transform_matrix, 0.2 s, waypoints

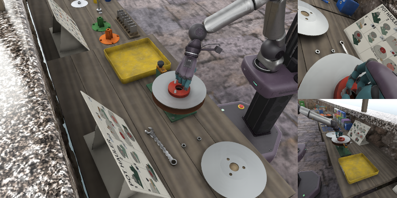R 572 146 923, 0 1 -100, 59 81 1, 5, tips 18 32 106, 19 60 108, 6 45 62, -10 43 55, -22 42 51. Base. Camera 917 863 1674, -16 -66 -73, -97 22 1
matrix: -0.808 0.589 0.003 0.572 0.589 0.808 0.005 0.146 0.000 0.006 -1.000 0.923; gripper: 0.005; thumb: 0.018 0.032 0.106; index: 0.019 0.060 0.108; middle: 0.006 0.045 0.062; ring: -0.010 0.043 0.055; little: -0.022 0.042 0.051
base: 0.000 0.000 0.000

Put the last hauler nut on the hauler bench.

matrix: -0.787 0.617 0.002 0.569 0.617 0.787 0.004 0.152 0.001 0.005 -1.000 0.944; gripper: 0.000; thumb: 0.018 0.037 0.103; index: 0.019 0.052 0.105; middle: 0.006 0.044 0.063; little: -0.021 0.042 0.051
